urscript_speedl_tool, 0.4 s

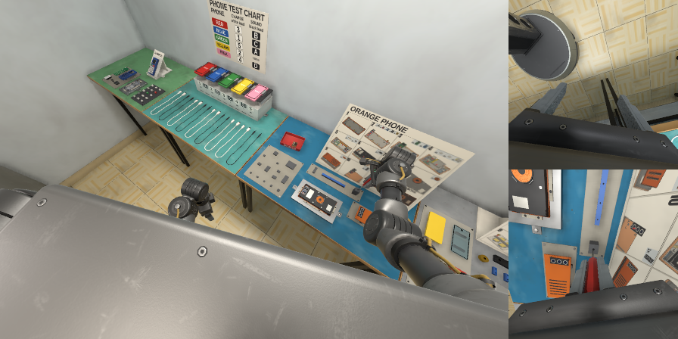R 526 731 358, 0 100 0, 25 0 97, 16. L -211 778 257, 0 100 0, -38 0 93, 94. Base. Camera 841, 0 86 51, 100 0 0

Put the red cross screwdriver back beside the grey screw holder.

speedl(in_tool([0.001, 0.001, 0.020, 0.00, 0.00, -0.01]), a=5) # right
rq_move(254) # right
speedl(in_tool([0.000, 0.000, 0.000, 0.00, 0.00, 0.00]), a=5) # left
rq_move(37) # left
set_base([0.000, 0.000, 0.000])
